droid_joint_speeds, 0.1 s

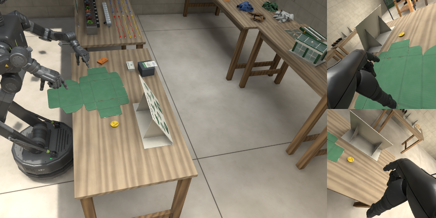R joints 53 108 -27 106 104 -76 7, 327 -507 456, 0 0 -100, 100 0 0, 72, tips 15 -12 123, 15 105 124, 6 43 74, -10 40 66, -21 39 60. L joints 25 41 -35 120 56 -56 3, 416 84 175, 11 -30 -95, -66 69 -29, 72, tips 15 12 123, 15 -105 124, 6 -43 74, -10 -40 66, -21 -39 60. Torso joints 378. Base. Camera 597 -1570 1324, 20 69 -70, 98 -19 9

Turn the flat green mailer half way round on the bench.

[0.01, 0.01, -0.05, 0.00, 0.00, 0.03, -0.01, 0.25, 0.000, 0.000, 0.000, 0.000, 0.000, 0.000, 0.000, 0.000, 0.000, 0.000, 0.000, 0.000, 0.000, 0.000, 0.000, -0.49, 0.21, 0.13, 0.30, -0.19, 0.29, -0.27, 0.25, 0.000, 0.000, 0.000, 0.000, 0.000, 0.000, 0.000, 0.000, 0.000, 0.000, 0.000, 0.000, 0.000, 0.000, 0.000, 0.008, 0.000, 0.000, 0.00]
